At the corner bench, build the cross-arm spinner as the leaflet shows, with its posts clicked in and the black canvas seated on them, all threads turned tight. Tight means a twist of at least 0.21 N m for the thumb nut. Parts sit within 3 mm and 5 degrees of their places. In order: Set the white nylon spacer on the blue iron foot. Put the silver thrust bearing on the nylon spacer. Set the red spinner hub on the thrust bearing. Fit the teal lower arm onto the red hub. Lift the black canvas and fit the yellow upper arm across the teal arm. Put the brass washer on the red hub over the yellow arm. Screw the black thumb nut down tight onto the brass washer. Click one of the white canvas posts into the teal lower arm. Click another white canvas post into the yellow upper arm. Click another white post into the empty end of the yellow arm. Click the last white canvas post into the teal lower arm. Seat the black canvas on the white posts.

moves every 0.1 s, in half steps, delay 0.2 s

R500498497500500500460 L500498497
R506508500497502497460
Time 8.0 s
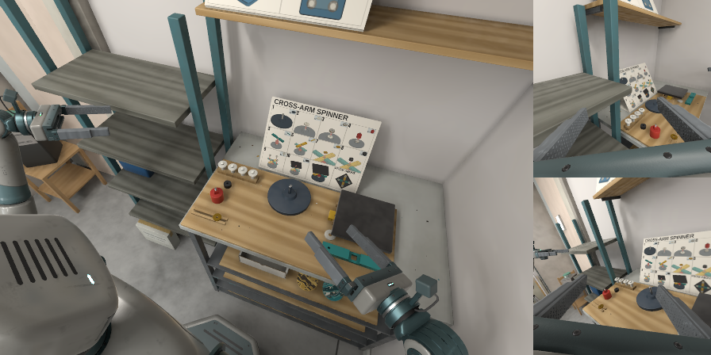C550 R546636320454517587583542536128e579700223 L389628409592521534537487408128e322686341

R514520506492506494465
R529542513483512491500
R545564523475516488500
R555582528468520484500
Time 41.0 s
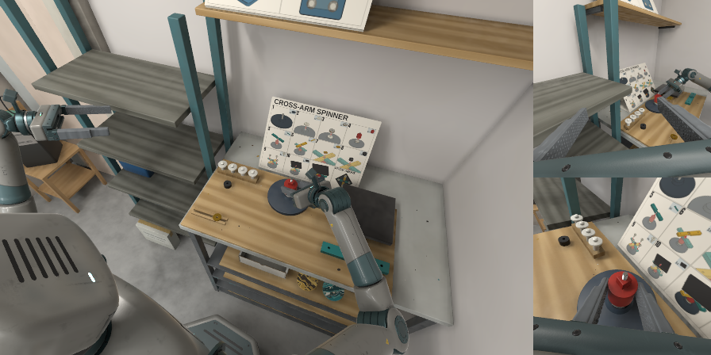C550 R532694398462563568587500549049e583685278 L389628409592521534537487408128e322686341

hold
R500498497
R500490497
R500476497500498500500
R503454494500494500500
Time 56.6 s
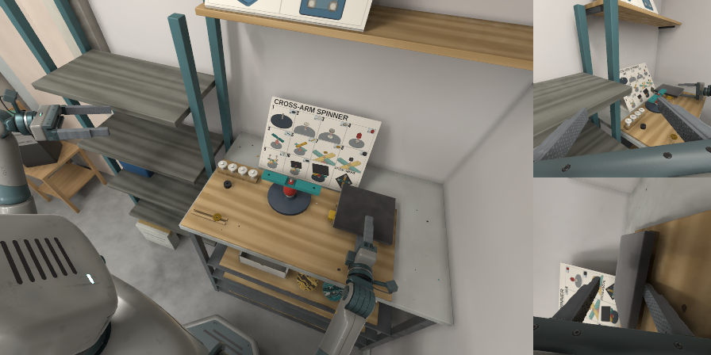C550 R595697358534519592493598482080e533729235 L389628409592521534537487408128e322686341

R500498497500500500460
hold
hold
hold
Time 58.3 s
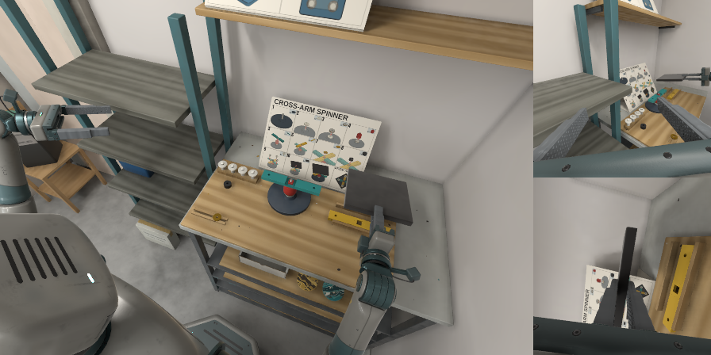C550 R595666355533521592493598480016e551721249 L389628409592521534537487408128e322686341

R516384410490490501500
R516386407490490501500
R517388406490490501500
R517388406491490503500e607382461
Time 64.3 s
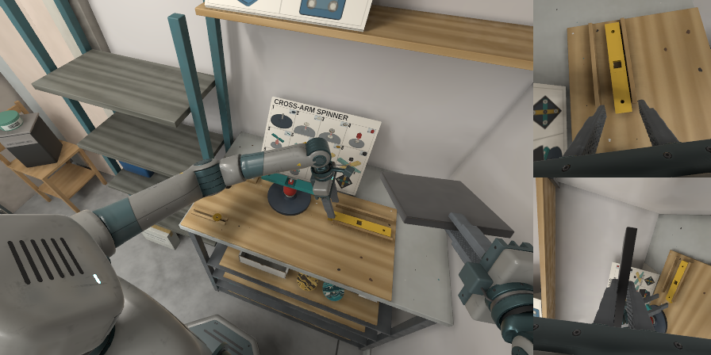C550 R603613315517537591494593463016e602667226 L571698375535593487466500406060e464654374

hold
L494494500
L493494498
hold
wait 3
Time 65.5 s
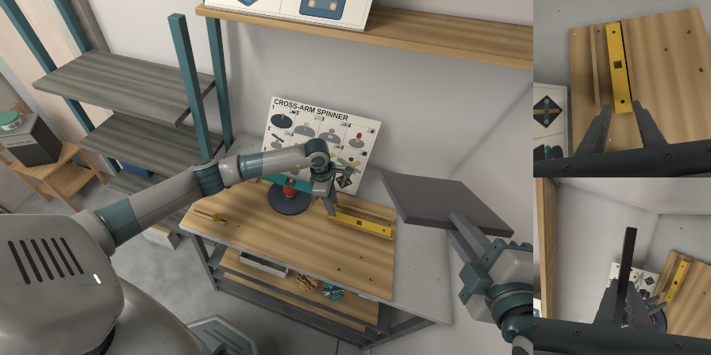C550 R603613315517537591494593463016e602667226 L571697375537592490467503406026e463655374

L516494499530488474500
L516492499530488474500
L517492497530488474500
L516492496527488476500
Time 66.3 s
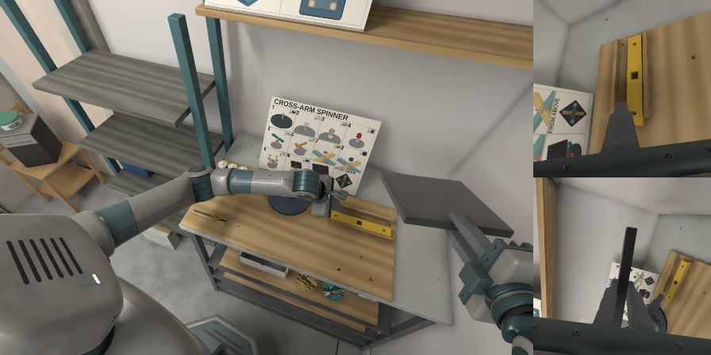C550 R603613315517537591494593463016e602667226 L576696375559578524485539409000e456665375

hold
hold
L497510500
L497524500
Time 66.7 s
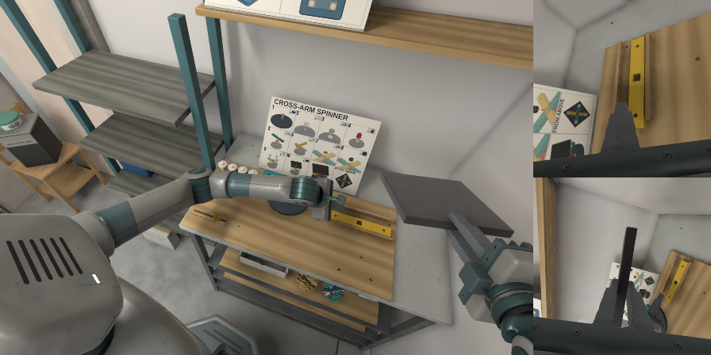C550 R603613315517537591494593463016e602667226 L577696375561574527488543410000e455666375

L497542500501498501500
L496546501
L487538501
L476524507
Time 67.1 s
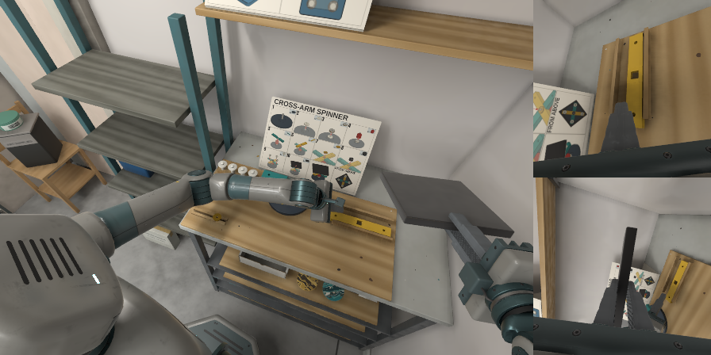C550 R603613315517537591494593463016e602667226 L577700375561575527488543411000e455668375

L463510511
L457502513
L454502516500500500500
L460500514
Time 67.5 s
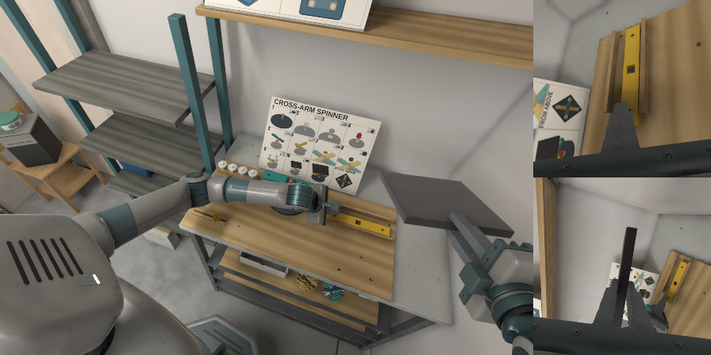C550 R603613314517537591494593463016e602667226 L574704376561574528488543411000e452671375

L473486509
L486472503497500503540
L496464499490504510540
L500466494480508517540
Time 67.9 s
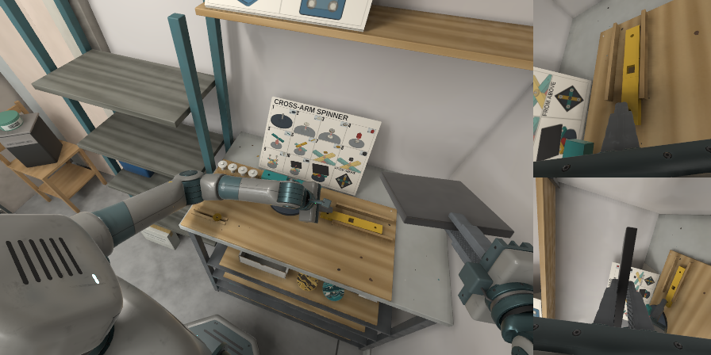C550 R603613315517537591494593463016e602667226 L568703378561574528488543411000e446671378

L502474493471512525540
L500484492466514528540
L499488490463516531521
L497492489463516531500
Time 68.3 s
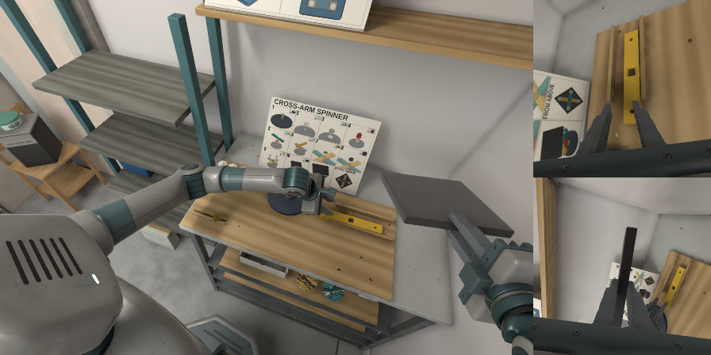C550 R603613315517537591494593463016e602667226 L569699377555582517481532407049e450666379

L497488489466516528500
L497490489468514525500
hold
L497494494489504508500
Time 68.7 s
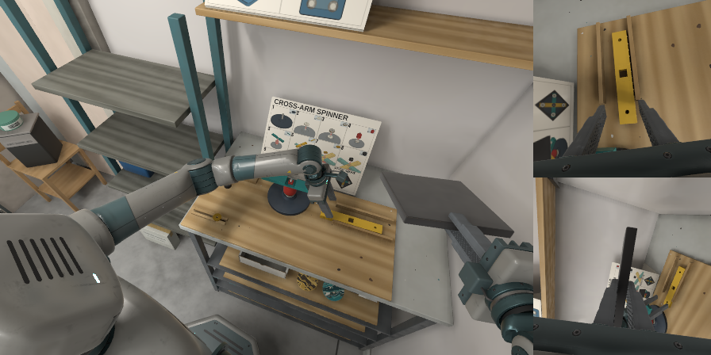C550 R603613315517537591494593463016e602667226 L569698376541591495469509405060e457657377

hold
L496496499499500501500
hold
hold
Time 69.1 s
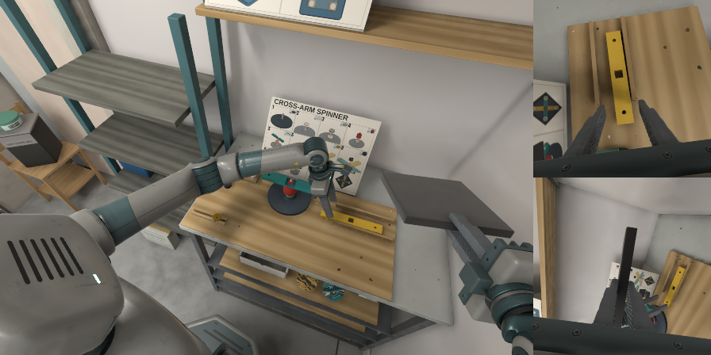C550 R603613315517537591494593463016e602667226 L569697375535593487466500406060e462653376

hold
L496510499
L496522499
L496542499e502530487
L497554497
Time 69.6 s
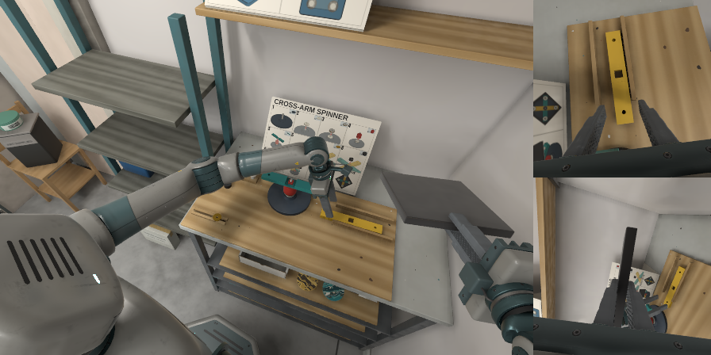C550 R603613315517537591494593463016e602667226 L569698375535593487466500406060e462653375

L497554497
L499542499
L497524500
hold
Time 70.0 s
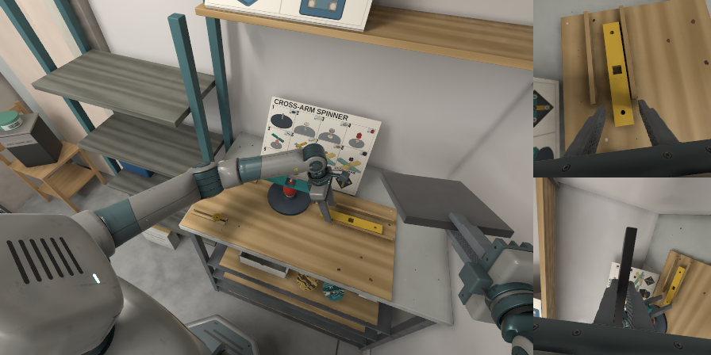C550 R603613315517537591494593463016e602667226 L569705375535593487466500406060e462658374

hold
hold
L497498500500500500460
L497498500500500500460
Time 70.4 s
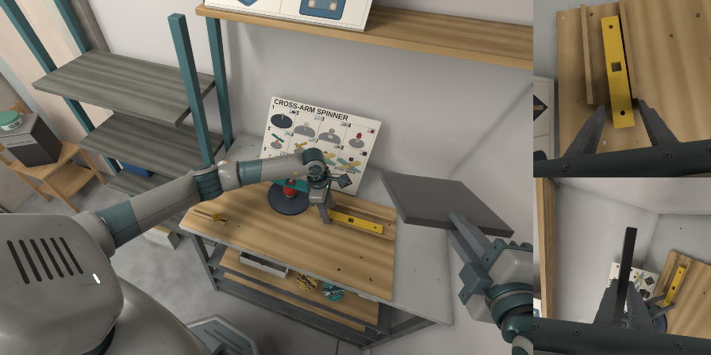C550 R603613315517537591494593463016e602667226 L569709375535593487466500406060e461660373

L496498499500500500460
L497498497501500499490
L497498497501500499490
L497498497500500500490
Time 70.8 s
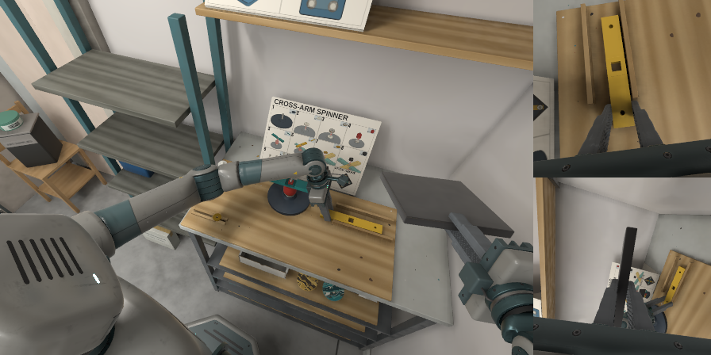C550 R603613315517537591494593463016e602667226 L569709375535593487466500406035e461660373

hold
hold
hold
L497498500
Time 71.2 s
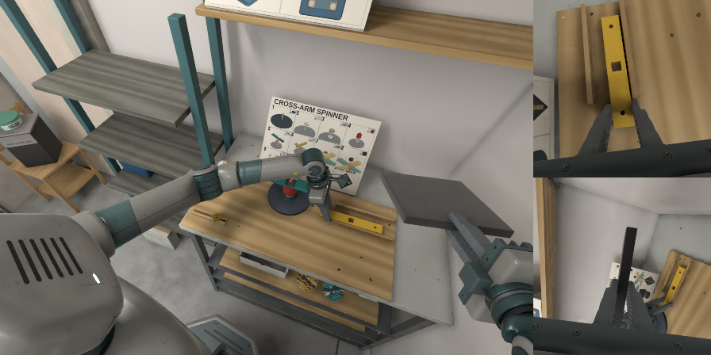C550 R603613315517537591494593463016e602667226 L569709375535593488466500406035e461660373

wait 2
L499486501
L499472504501498499500
L499442504501488499500
L500416503501478499500
L497394503499466499500
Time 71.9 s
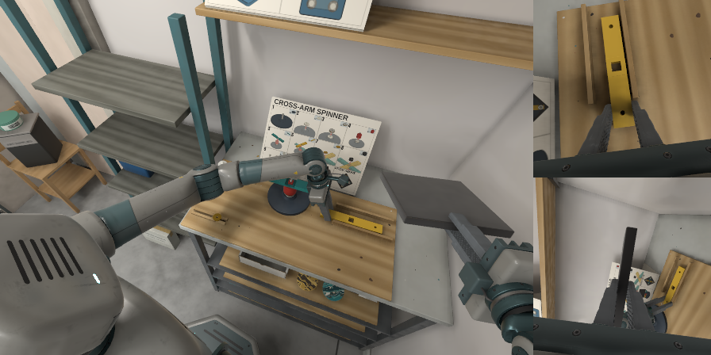C550 R603613315517537591494593463016e602667226 L569708375535593487466500406035e462659374

L496388501499458499500
L489394503499454499500
L480410503500452500500
L470426504500452500500e496478510
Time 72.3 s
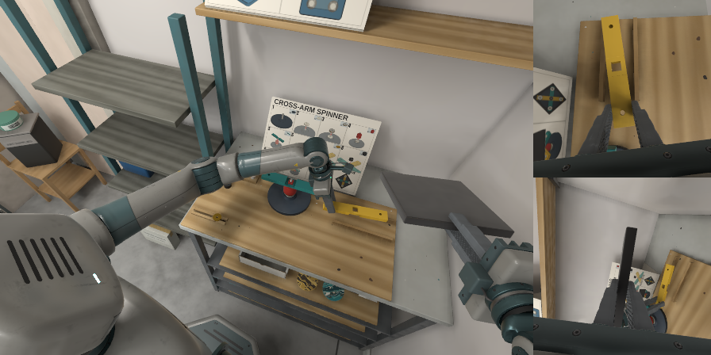C550 R603613315517537591494593463016e602667226 L569693376537593493482500402035e462652376

L462440504500450500500
L452454502499450499500
L446466502499450499500
L441474502500452500500
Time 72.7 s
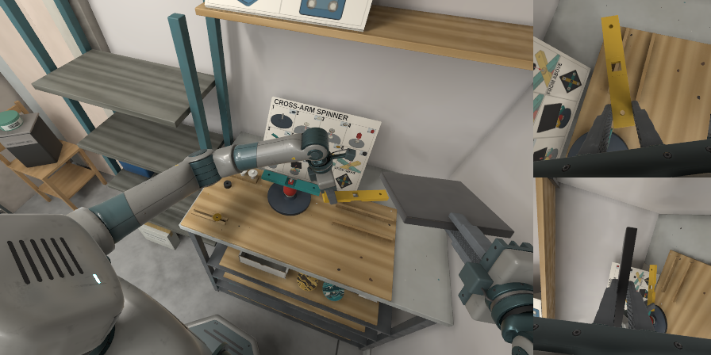C550 R603613315517537591494593463016e602667226 L566681377537593504509500400035e461648378

L438480502500452500500
L435484502500452500500e473500518
L434486500500450500500e473488521
L431488500500450500500e471474525
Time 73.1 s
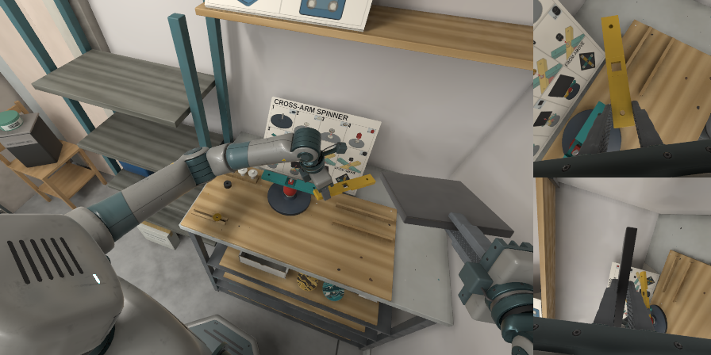C550 R603613315517537591494593463016e602667226 L557676377535593514536500407035e457648381

L429488502500450500500e468464528
L431488500500452500500e470458526
L431488500500452500500e473456524
L429488499500452500500e476454521
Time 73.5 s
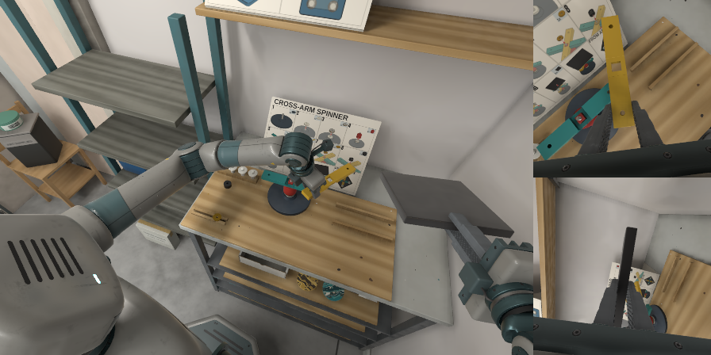C550 R603613315517537591494593463016e602667226 L547675377530593523560500420035e452646385

L428488500500450500500e471452522
L429490499499450499500e474452519
L434498500499452499500e477452517
L446520499500458500500e481460512
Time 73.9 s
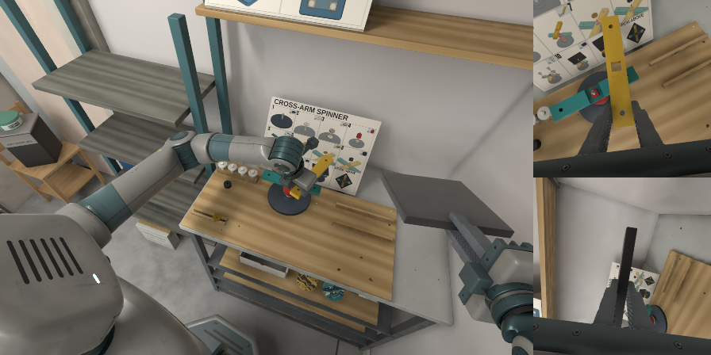C550 R603613315517537591494593463016e602667226 L536673378523593530579500439035e447639389

L460544499499466501500e484466510
L477552500499478501500e491468506
L489548500e491470506
L494530500e493478504
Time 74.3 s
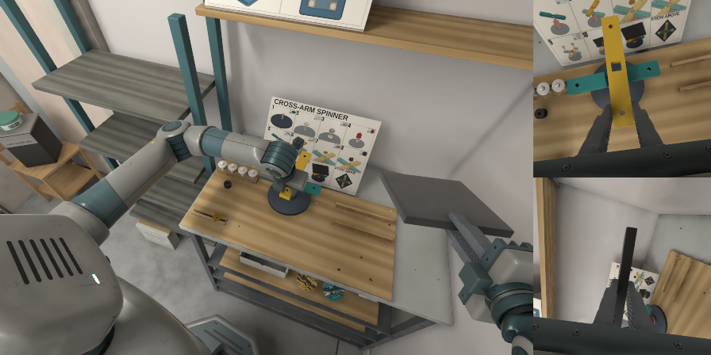C550 R603613315517537591494593463016e602667226 L527675378515593535592500460035e443632391

Le499486501
hold
L496500499501500499500
hold
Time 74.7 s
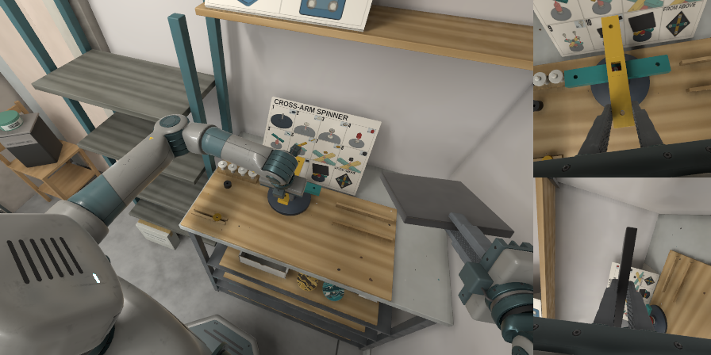C550 R603613315517537591494593463016e602667226 L526682378513593535594500465035e442628392

hold
hold
L496500499
L494502500
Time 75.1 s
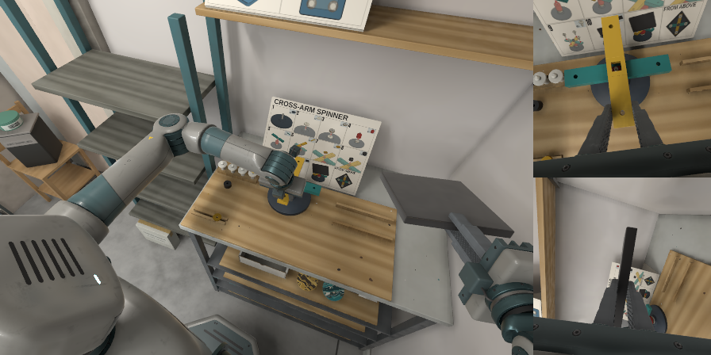C550 R603613315517537591494593463016e602667226 L526682378513593535594500465035e441627392

L494504500496500501500
L496504501491500503500
L497502503487498504500
L499500504487500504500
L500498503
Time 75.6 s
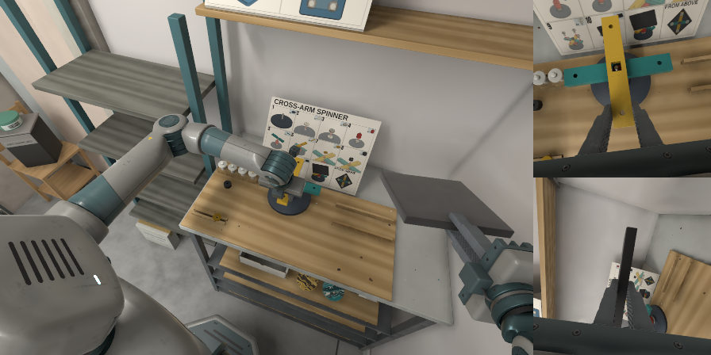C550 R603613315517537591494593463016e602667226 L525683378512594533594500465035e441628392

L500498500
L496498496
L494498491
L493500493503500500500
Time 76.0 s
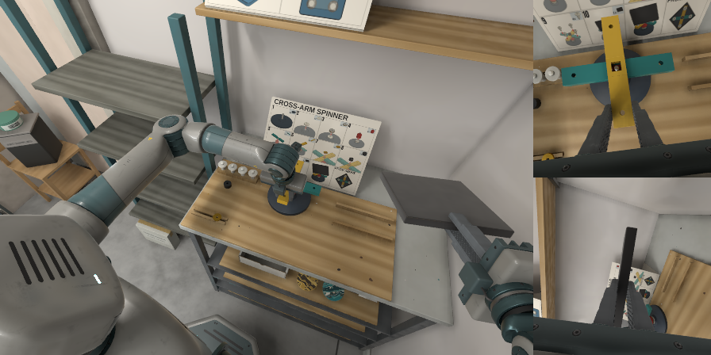C550 R603613315517537591494593463016e602667226 L526684378510596527594500465035e441629392

L496504496504498499500
L497508497509500497500
L499512499511500495500
L497514500511500495500
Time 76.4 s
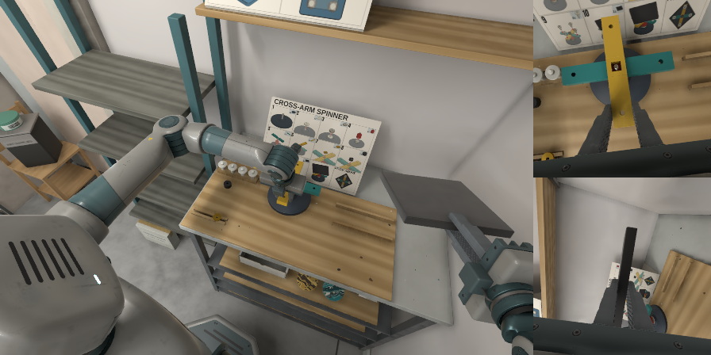C550 R603613315517537591494593463016e602667226 L525684378510595528594500465035e441629392

L497516500510500496500
hold
L497506500
hold
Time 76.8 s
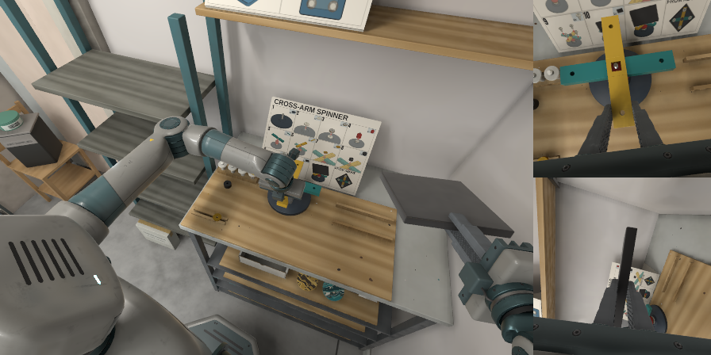C550 R603613315517537591494593463016e602667226 L525687378513593534594500465035e441630392

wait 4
L497500500
hold
hold
L497500500500500500514
hold
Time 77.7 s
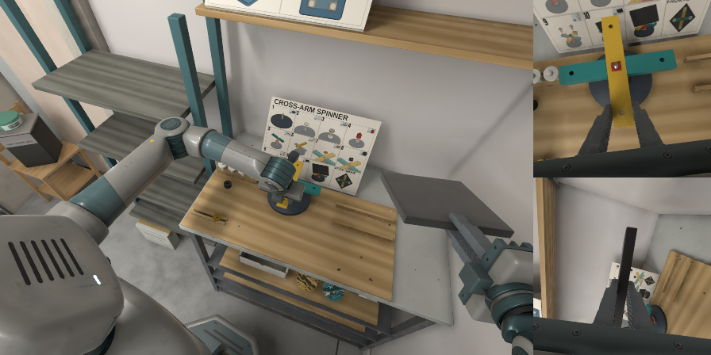C550 R603613315517537591494593463016e602667226 L525688378513593535594500465035e441631392

hold
hold
R494502503 L497490497
R493516510503502500500 L497476497
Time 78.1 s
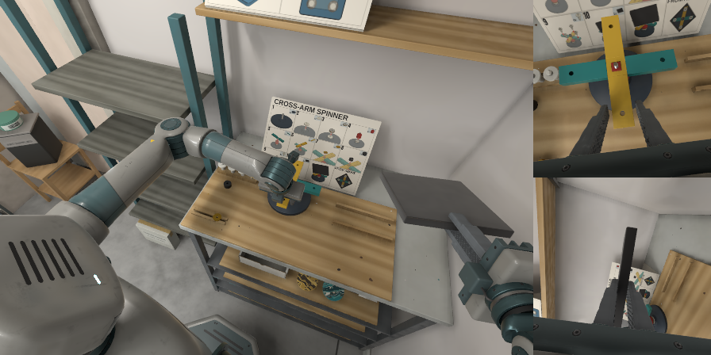C550 R603613315517537591494593463016e602667226 L525688378513593535594500465049e441631392

R490540521504504499500 L490454501501504499500
R485570537507506499500 L477434505503510494500
R482592548509506497500 L459424512506520492500
R476608556509508497500 L440426516507530487500
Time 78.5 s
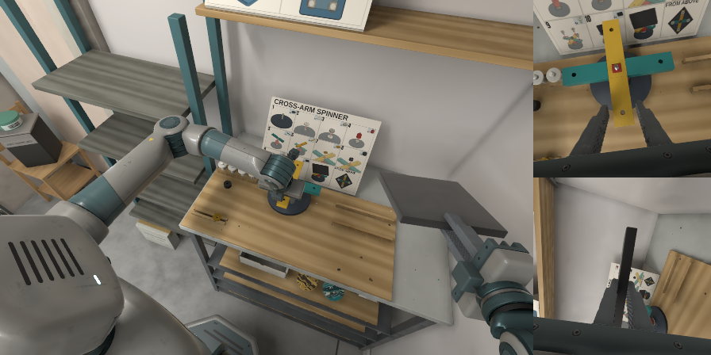C550 R602619318518536592493593465016e599673228 L525682378514592535593500464049e440628393

R476616559509508497500 L428432520509538486500
R475620560509508497500 L419438523510540485500
R478622560510508499500 L418440521512542483500
R478622560510508499500 L418442521512542483500
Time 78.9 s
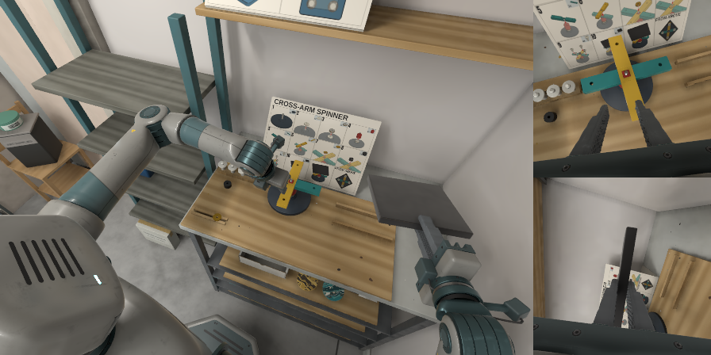C550 R600635326522532592493595469016e591688231 L516673381526590536586496450049e429624397

R478622560511510497500 L418442521513544485500
R478620560510510496500 L416442520512544486500e340492507
R475622560510510496500 L416440520512544483500
R476620559509508497500 L418440519512542483500
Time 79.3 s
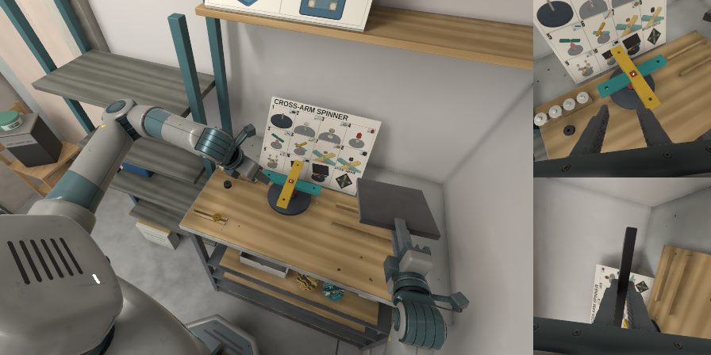C550 R597655336527526593493597475016e572709234 L504663384542584534571493430049e405622401

R478624558509508497500e361570501 L416440517512542483500
R481626552509508497500e370556492 L416440517512542483500
R485624539 L416440517510544485500
R490618521 L416440517510544485500
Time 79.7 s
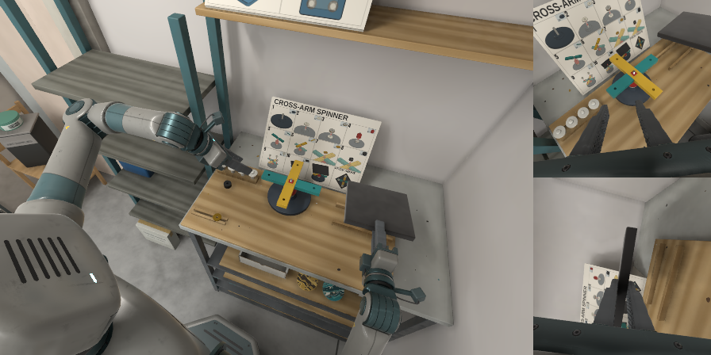C550 R593674346532521592493598480016e548723234 L490654387557578527552492415049e380622400

R494598508 L418440516512544483500
R500574500 L418440516512542483500
R500546497 L416438514512542483500
R500524497 L416440514512542483500
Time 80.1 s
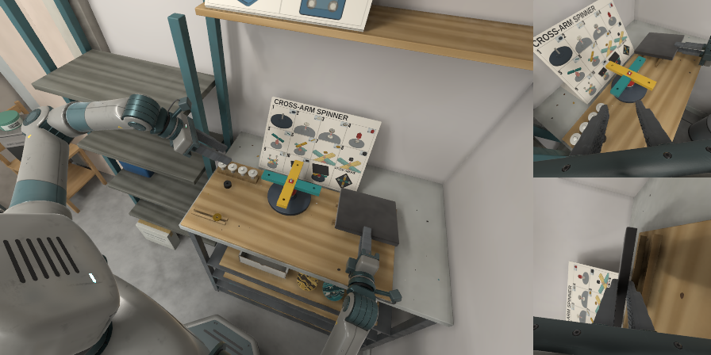C550 R592693350534519592494598482016e532729230 L477645390568571517529494405049e355623392

Re497500494 L423446513510540485500
L439456509509532486500
L460468505506522492500
L479482501504512496500
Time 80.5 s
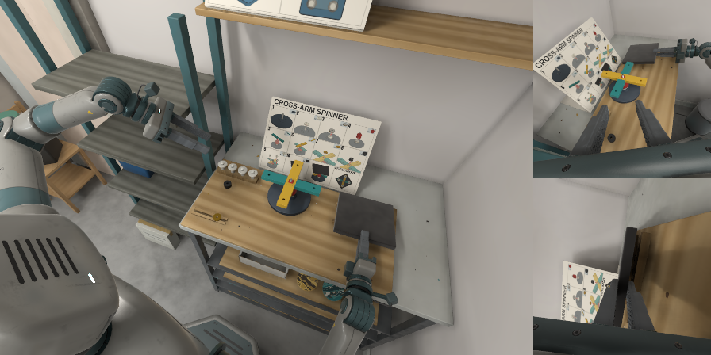C550 R592697350534519592493598482016e529729228 L464636393577564504507498400049e336625382

L492490500501506499500
hold
L500498497
hold
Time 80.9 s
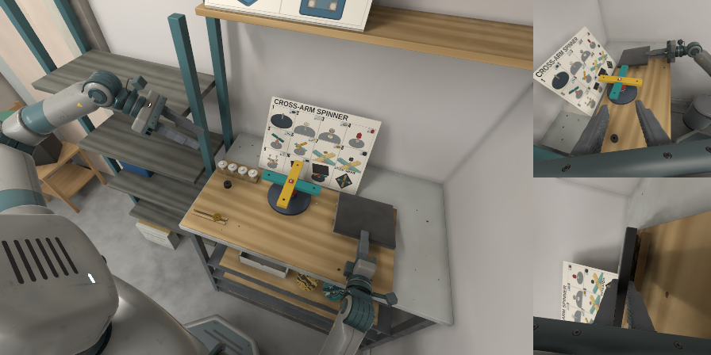C550 R592697350534519592494598482016e529729227 L460633393579562500500500400049e331625378

hold
hold
L501498496
L504498493
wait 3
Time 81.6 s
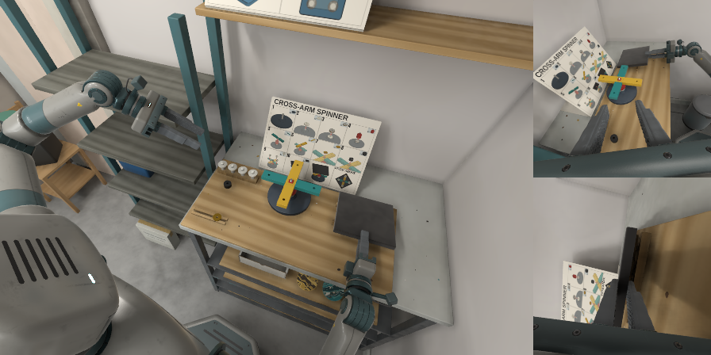C550 R592697350534519592494598482016e529729227 L460633393579562500499500400049e331625378

hold
R499498499500500500540
R499498499500500500540
R501498499500500500540
R501498499500500500524
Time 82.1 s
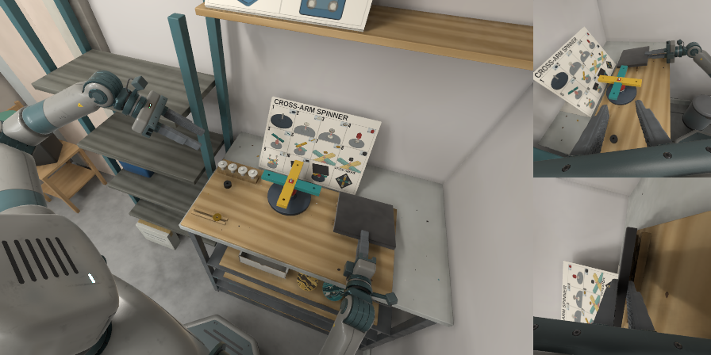C550 R592697350534519592494598482029e529729227 L461633393579562500499500400049e331625378

hold
hold
R497498491
R492494477
R486486460
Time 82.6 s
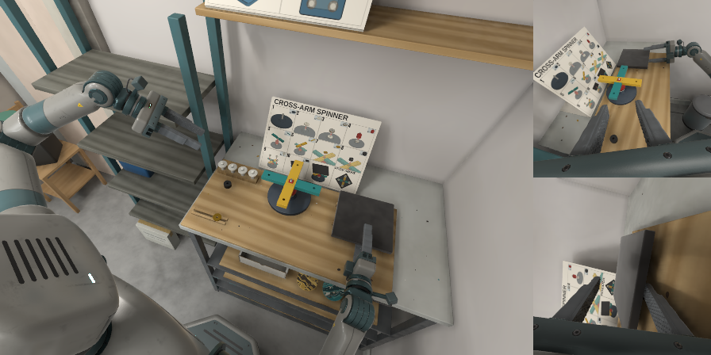C550 R592697350534519592494598482080e529729228 L461633393579562500499500400049e331625378

R481472446e496496459 L500498497
R475460446500498497476e503492458
R467450466500492492500e519490465
R453452489500484483500e530486471
